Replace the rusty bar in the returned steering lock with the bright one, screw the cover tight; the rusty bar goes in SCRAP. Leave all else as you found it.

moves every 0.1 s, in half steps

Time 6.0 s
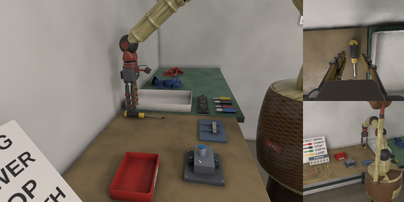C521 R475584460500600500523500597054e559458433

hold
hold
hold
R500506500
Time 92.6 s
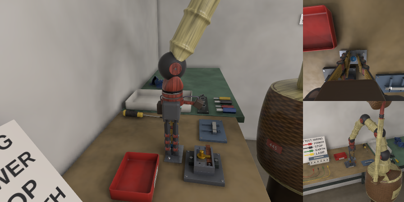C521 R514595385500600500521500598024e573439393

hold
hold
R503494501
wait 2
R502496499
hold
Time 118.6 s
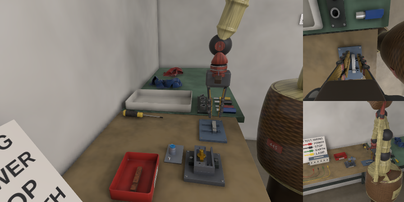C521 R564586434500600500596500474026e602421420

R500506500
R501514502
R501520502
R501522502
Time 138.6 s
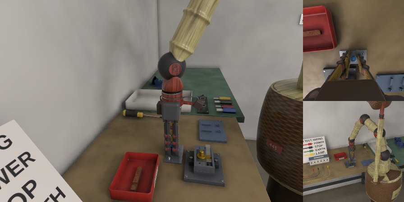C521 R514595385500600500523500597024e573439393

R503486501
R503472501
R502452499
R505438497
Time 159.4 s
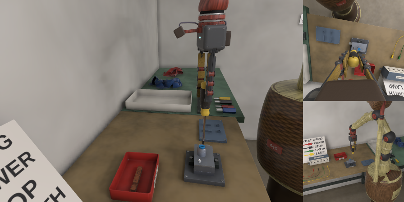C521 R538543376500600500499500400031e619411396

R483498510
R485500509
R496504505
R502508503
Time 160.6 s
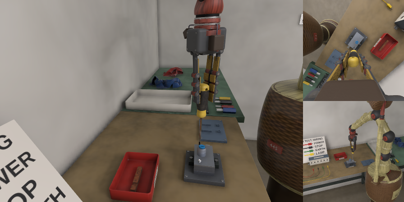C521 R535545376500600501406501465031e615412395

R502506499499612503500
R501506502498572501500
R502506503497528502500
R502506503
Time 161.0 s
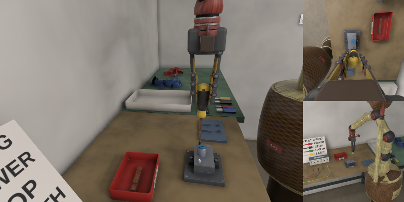C521 R535545376501600501402501518031e615412395

R501506502499502503500
hold
hold
R502504503499544503500
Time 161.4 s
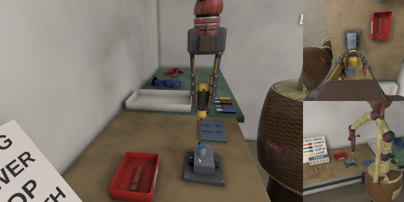C521 R535545376501600501402501519031e615412395

R502502503499590503500
R501500502499610503500
R501500502499610503500
R501500502499610503500
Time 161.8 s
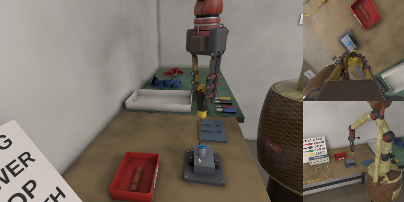C521 R535545376500600501438500579031e615412395

R499500503499612503500
R499500503499612503500
R499500503499612503500
R499500503499612503500
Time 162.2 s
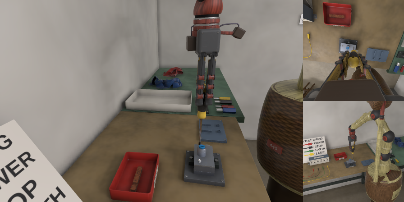C521 R535545376500600501514499599031e615412395

R500500504499610503500
R500500504499610503500
R500500504499612503500
R500500504499612503500
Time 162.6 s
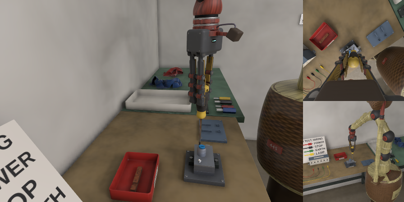C521 R534546376500600500581500558031e615412395

R500500504499612503500
R501500506499612503500
R501500506499612503500
R503500505499612503500
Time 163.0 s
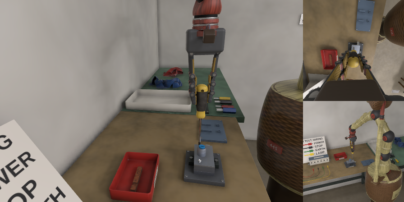C521 R534546377500600500598500481031e615412396

R502500503501612502500
R502500503501610502500
R502500503501604502500
R502492503499566503500
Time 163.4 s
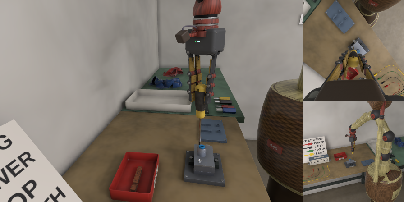C521 R534546377500600500555500417031e615412396

R502486503499518503500
R501484502500458500500
R503490501500410500500
R500496500500386500500
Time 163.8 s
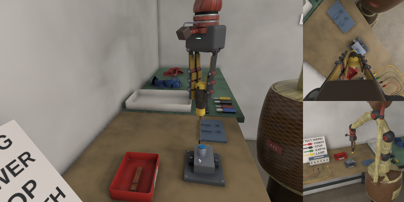C521 R534544377500600500565500424031e616412396

R500498500500382500500
R500498500499382498500
R502496499499384498500
R503496501500384500500
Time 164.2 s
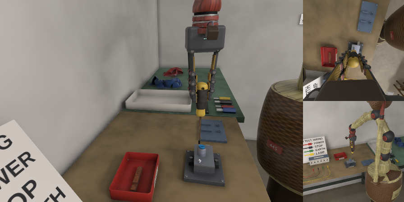C521 R534544376500600500600500499031e615412396

R503496501500382500500
R503496501500382500500
R503498501500382500500
R504498500500382500500
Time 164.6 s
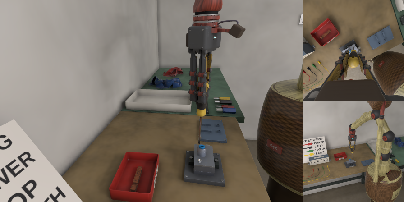C521 R534544376500600500557500582031e616411396

R504496500500382500500
R504496502500382500500
R504496502500382500500
R504496502500384500500
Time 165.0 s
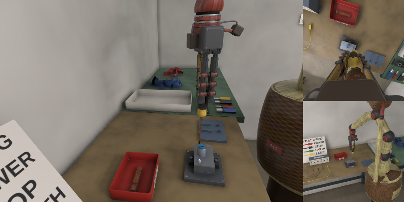C521 R535544376500600500474500597031e616411396

R504496502500384500500
R503496505502382499500
R503496505500382500500
R502498503500382500500
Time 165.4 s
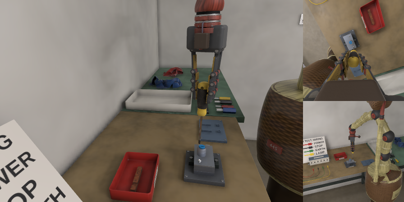C521 R535544376500600500410500544031e616411396

R503498505500382500500
R503496505500382500500
R503498505500390500500
R502504503500430500500
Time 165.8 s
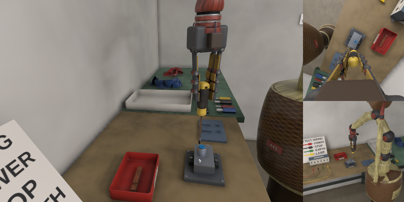C521 R535544376500600500408500462031e616411396

R501512502500474500500
R501508502500496500500
R501502502
hold
hold
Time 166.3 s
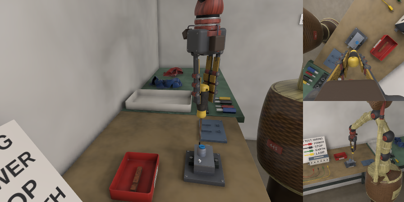C521 R535546376500600500413500451031e615411396

R501502502500548500500
R502502499500596500500
R502502499498618501500
R502502499499618503500
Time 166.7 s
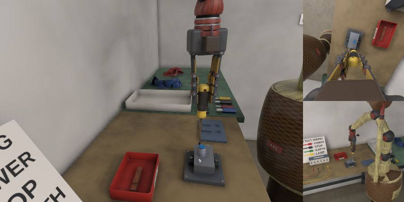C521 R535546376500600501400500504031e615412395

R500502500498620501500
R498502501498620501500
R498502501498620501500
R499502503499620503500
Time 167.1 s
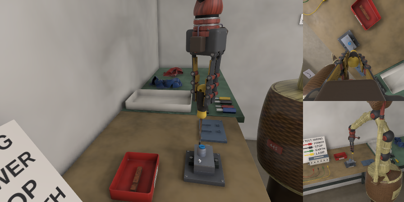C521 R535546376501600501438500578031e614412395

R499502503499620503500
R499502503499620503500
R498502504499620503500
R499502505499620503500
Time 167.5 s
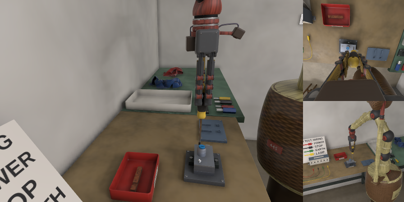C521 R534546376501600500519499598031e613412395

R500502504499620503500
R501502506499620503500
R501502506500620504500
R501502506501620502500
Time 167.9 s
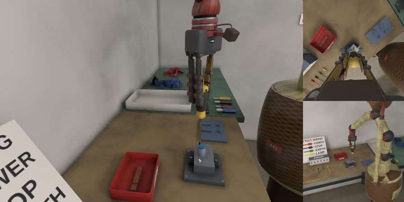C521 R534546376501600500581499558031e613412395

R502502503501620502500
R503502505501620502500
R505502504501620502500
R505502504501620502500
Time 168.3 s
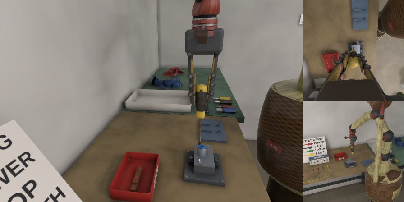C521 R534546377501600500597499476031e614412396

R505502504501620502500
R505500504501612502500
R504494502501572502500
R502486503501520502500
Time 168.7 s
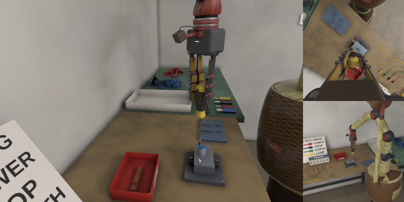C521 R535546377500600500547500412031e614411396

R499484503500458500500
R501490502500410500500
R500496500500386500500
R500498500500382500500
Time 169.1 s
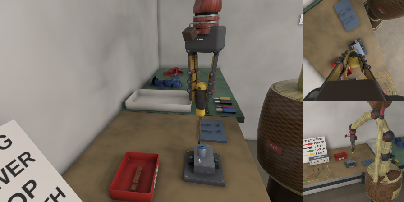C521 R534544377500600500585500448031e615411396

R500496500500382500500
R500496500499384498500
R500496500499384498500
R502498499500382500500
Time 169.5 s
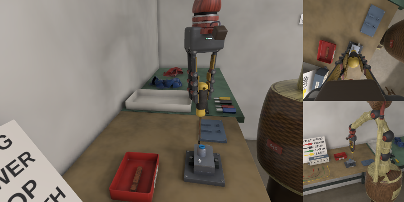C521 R534544376500600500595500531031e614411396

R503496501500382500500
R504496500500382500500
R503496501500382500500
R503498501500382500500
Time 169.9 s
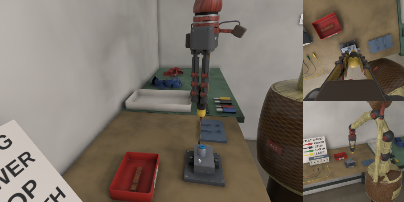C521 R534544376500600500548500588031e615411395

R503496501500382500500
R505496501500382500500
R505496501500382500500
R504498502500382500500
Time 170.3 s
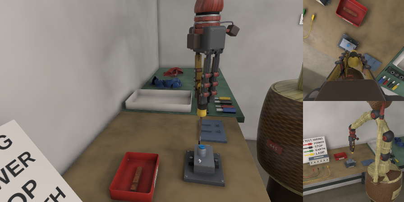C521 R535544376500600500454500589031e615411395

R502496503500384500500
R503496505500384500500
R503496505500382500500
R505496504500382500500
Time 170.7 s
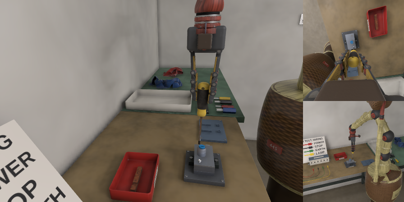C521 R535544376500600500403500524031e616410396

R503496505500382500500
R502498503500390500500
R502506503500430500500
R501512502500474500500
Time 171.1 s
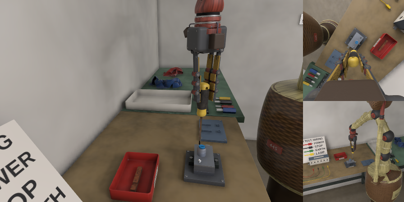C521 R535545376500600500412500453031e615411396

hold
R501502502
hold
hold
R503502501500548500500
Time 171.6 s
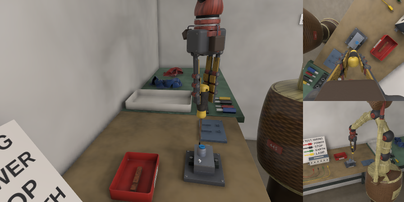C521 R535546376500600500413500451031e614411395

R502502499501596502500
R502502499499616503500
R500502500498618501500
R498502501498620501500
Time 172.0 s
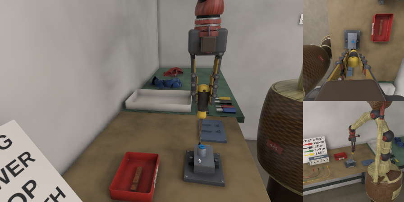C521 R535546376500600501403500524031e614411395

R498502501498620501500
R499502503499620503500
R499502503499620503500
R499502503499620503500
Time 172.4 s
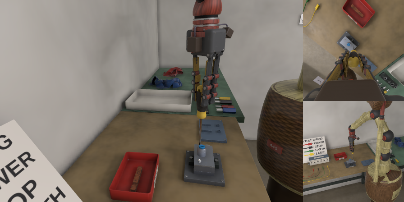C521 R535546376501600501456500590031e613411395

R500502504499620503500
R500502504499620503500
R500502504499620503500
R500502504500620504500
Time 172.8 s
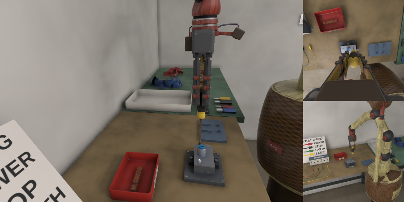C521 R534546376501600500529499596031e613411395

R501502506500620504500
R501502506499620503500
R501502506499620503500
R503502505501620502500
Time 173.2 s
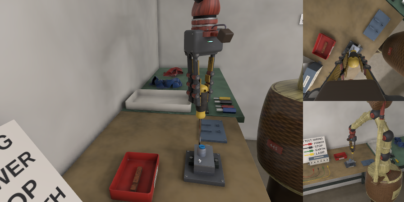C521 R534546377501600500595499530031e613411395

R503502505501620502500
R505502504501620502500
R505502504501620502500
R507502503501620502500
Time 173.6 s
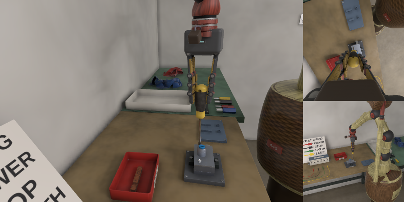C521 R534546377501600500585499447031e613411395

R507500503501612502500
R504494502501572502500
R502486503501520502500
R501486502500458500500
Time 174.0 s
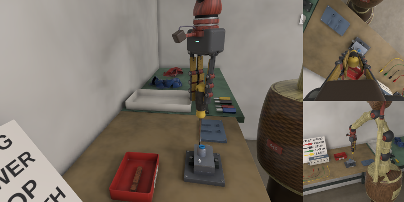C521 R535545377500600500548500412031e614411396

R501490502500410500500
R501496502500388500500
R498496501500382500500
R500498500500382500500
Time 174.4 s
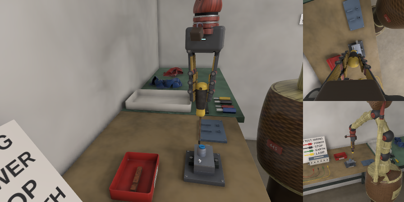C521 R534544377500600500595500468031e615410396

R500498500499382498500
R500496500499384498500
R500496500500384500500
R502496499500382500500
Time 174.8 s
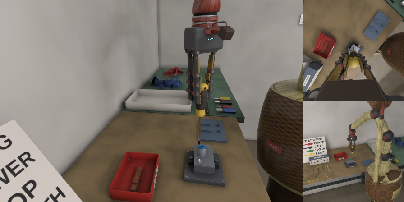C521 R534544376500600500591500541031e614411395

R504496500500382500500
R503496501500382500500
R503496501500382500500
R503498501499382498500
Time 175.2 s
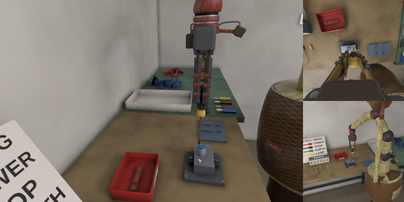C521 R534544376500600500518500598031e614410395

R503498501499382498500
R504496502500382500500
R505496501500382500500
R505496501500382500500
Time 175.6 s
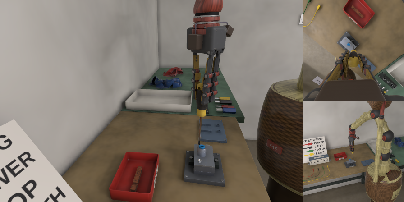C521 R535544376500600500436500577031e615410395

R504496502500382500500
R503496505500382500500
R503498505500384500500
R503498505500384500500
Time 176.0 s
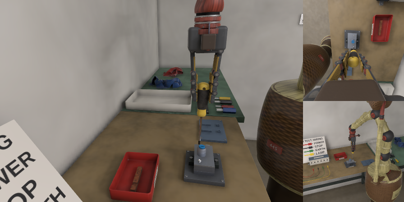C521 R535544376500600500400500502031e615410395

R503498505500390500500
R502504503500430500500
R504512502500474500500
Re500526500
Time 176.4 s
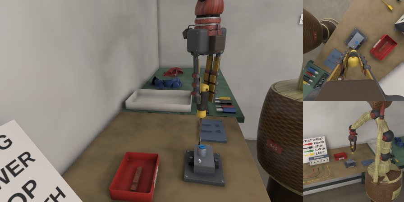C521 R535545376500600500412500452031e614410395

hold
Re501518502
hold
hold
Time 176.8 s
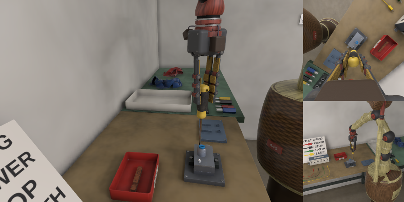C521 R535546376499600500413500451031e616412396

R501502502500548500500
R499502503500596500500
R499502503498616501500
R501502502498618501500
